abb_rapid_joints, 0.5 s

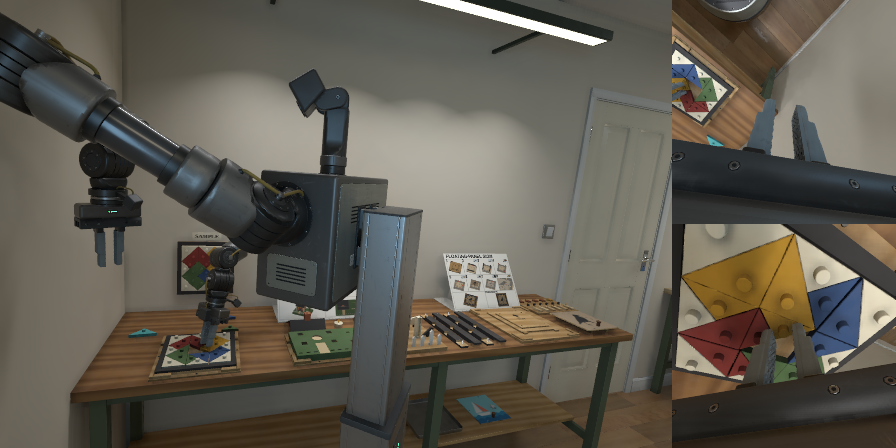R joints 73 16 -110 84 -50 -10 72, 506 -76 846, 3 24 -97, -99 13 0, 19. L joints 135 44 -120 127 -73 26 152, 420 300 1218, 0 0 -100, 29 96 0, 19. Torso joints 863. Base. Camera -300 767 1434, 39 -91 -14, -91 -41 8
T_ROB_R: MoveAbsJ [72.9,16.4,-109.9,83.8,-49.9,-9.7,71.7], vmax, fine, tool0;
T_ROB_R: g_MoveTo 19.4;
T_ROB_L: MoveAbsJ [134.7,43.5,-120.2,127.4,-73.0,26.5,152.3], vmax, fine, tool0;
T_ROB_L: g_MoveTo 19.4;
Set_torso [863.1];
Set_base [0.0,0.0,0.0];

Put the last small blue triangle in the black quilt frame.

T_ROB_R: MoveAbsJ [78.2,20.5,-112.3,81.3,-52.9,-3.1,65.6], vmax, fine, tool0;
T_ROB_L: MoveAbsJ [134.8,43.4,-120.2,127.4,-73.0,26.5,152.3], vmax, fine, tool0;
Set_base [0.1,0.0,0.0];
